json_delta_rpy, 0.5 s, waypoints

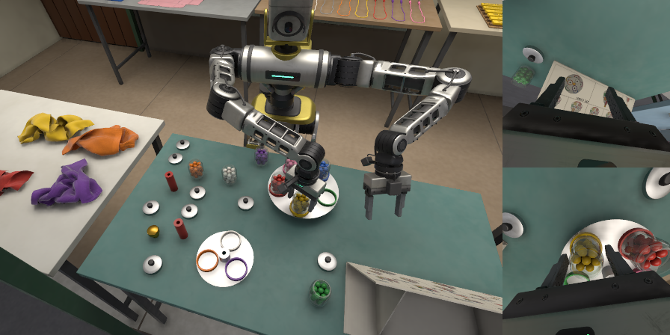R 454 109 88, 0 0 -100, -53 -85 0, 68. L 488 342 133, 48 14 -87, -28 96 0, 77. Base. Camera 967 53 832, -64 -13 -76, -18 98 -2

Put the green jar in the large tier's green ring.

{"right": {"position": {"x": 0.4, "y": -1.5, "z": 33.3}, "rotation": {"roll": 0.1, "pitch": 0.0, "yaw": 0.0}}, "left": {"position": {"x": -0.1, "y": 0.0, "z": 0.0}}, "base": {"forward": -0.2, "left": 0.0, "turn_left": 0.0}}
